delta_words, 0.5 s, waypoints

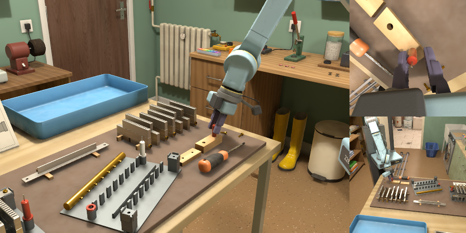R 120 415 878, -32 94 -11, -33 0 94, 22. Base. Camera 476, 0 40 92, 100 -1 0

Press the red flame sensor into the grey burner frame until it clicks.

R near 1 tipaway 0 close 22 B500500500
